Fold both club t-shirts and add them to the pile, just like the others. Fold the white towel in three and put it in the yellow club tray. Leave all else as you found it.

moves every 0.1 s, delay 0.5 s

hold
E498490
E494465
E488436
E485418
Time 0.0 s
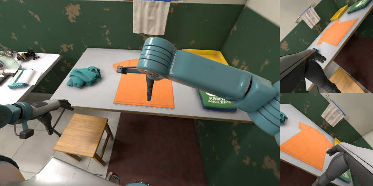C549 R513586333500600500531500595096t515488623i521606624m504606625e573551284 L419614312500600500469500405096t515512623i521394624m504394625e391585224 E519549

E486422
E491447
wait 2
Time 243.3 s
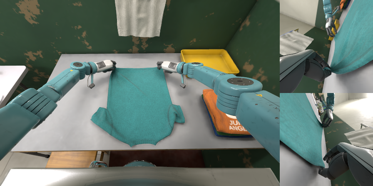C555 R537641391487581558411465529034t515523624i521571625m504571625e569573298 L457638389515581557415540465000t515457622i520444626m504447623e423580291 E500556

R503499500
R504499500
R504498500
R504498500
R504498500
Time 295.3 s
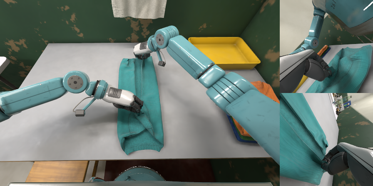C555 R505609381512587548403502522000t516542622i521556625m504554624e563570297 L496606302543590500411542516000t518457623i520442626m504449623e392570275 E500556

hold
hold
hold
hold
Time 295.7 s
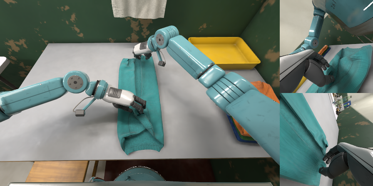C555 R505609381512587548403502522027t515526624i521569626m504567625e563570297 L496606302543590500411542516036t515480624i521428626m504429625e392570275 E500556

hold
R500499500 L500499500
hold
R500499500 L500499501
R500499500 L500499500
L500498500
R500499500
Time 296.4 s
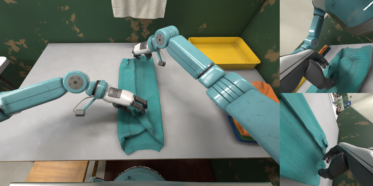C555 R505609381512587548403502522031t515524625i521570626m504570625e563570297 L496606302543590500411542516048t515485624i521422626m504422625e392570275 E500556

R500498500 L500498500
R500498500 L500498500
R500498500 L500498500
R500498500 L500498500
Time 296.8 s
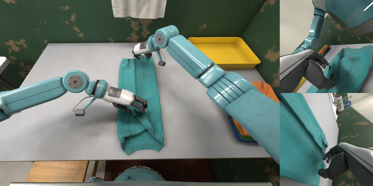C556 R505608381512587548403502522031t515524625i521570626m504570625e563569297 L496606302543590500411542516048t515485624i521422626m504422625e392570275 E500556

R500498500 L500498500
L501499500500499501500
L502499500499498502500
L503499500499496504500
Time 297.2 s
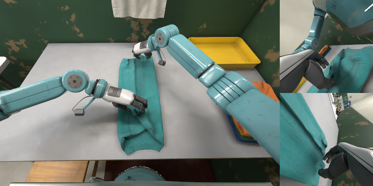C555 R505608381512587548403502522031t515524625i521570626m504570625e563569297 L496605302543590500411542516048t515485624i521422626m504422625e392570276 E500556

L504499500499494505500e501490508
R499500500 L505499500498493506500
L506499501498492507500
R499499500 L506499500498492508500
